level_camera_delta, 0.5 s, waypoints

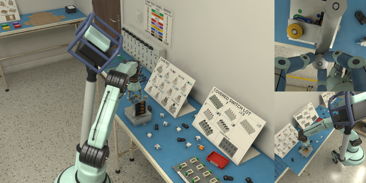R -27 1099 1558, -1 100 0, 21 0 -98, 21, tips 0 -18 146, 17 6 145, -15 13 146. Base. Camera 1284, 0 55 83, 100 1 0

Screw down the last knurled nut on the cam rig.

R499498500500500500509t500494500i505502501m496502500 B500500500
